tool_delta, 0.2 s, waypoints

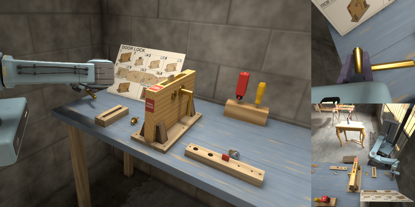R -312 415 1035, 65 58 49, 59 2 -80, 23. Base. Camera 486, 2 42 91, 100 -5 0

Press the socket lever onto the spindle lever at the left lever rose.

R513501490498500488477 B500500500
